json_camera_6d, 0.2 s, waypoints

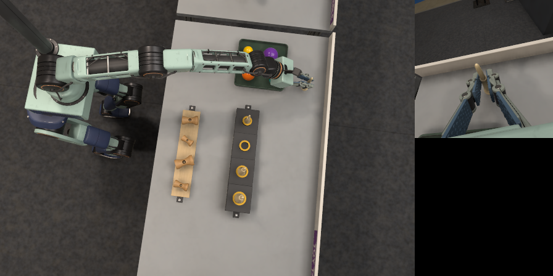R 385 -214 1481, 78 14 61, -4 98 -17, 14. Base. Camera 1499, 0 -17 -98
{"arm": {"position": [0.385, -0.214, 1.481], "rotation": [0.627, -0.106, -0.772, -0.042, 0.985, -0.170], "gripper": 0.014}, "base": [0.000, 0.000, 0.000]}

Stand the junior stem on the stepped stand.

{"arm": {"position": [0.376, -0.209, 1.456], "rotation": [0.627, -0.101, -0.773, -0.051, 0.984, -0.170], "gripper": 0.000}, "base": [0.000, 0.000, 0.000]}
